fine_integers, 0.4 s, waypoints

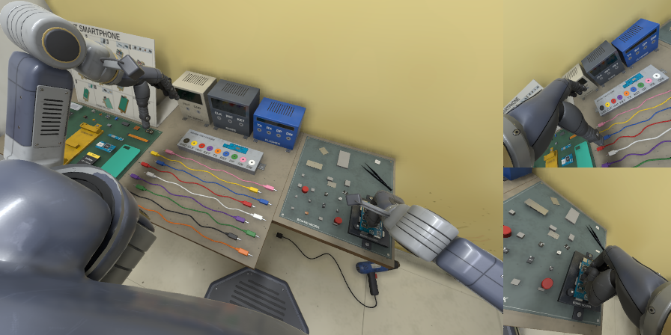R 406 -195 36, 0 0 -100, 99 -16 0, 0, tips 21 44 80, 17 47 124, 6 44 75, -10 40 66, -22 39 60. L 390 392 236, 0 0 -100, -100 0 0, 96, tips 15 12 123, 21 -106 124, 4 -106 125, -13 -107 122, -28 -104 102. Base. Camera 98 27 572, 52 21 -83, 37 -93 0
40583,-19460,3573,23870,20399,11,0,2132,4427,8011,1734,4723,12417,608,4382,7450,-1031,4010,6575,-2243,3893,5956,39009,39236,23556,22200,-22192,-9,9600,1503,1199,12308,2110,-10566,12423,399,-10620,12530,-1255,-10690,12154,-2815,-10437,10222,0,0,0

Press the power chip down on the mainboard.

40574,-19460,3841,23862,20393,-6,0,2128,4419,7987,1697,4748,12468,582,4346,7489,-1033,4011,6565,-2207,3884,5929,38994,39229,23572,22217,-22194,-3,9600,1503,1199,12308,2110,-10566,12423,399,-10620,12530,-1255,-10690,12154,-2815,-10437,10222,-9,0,-1
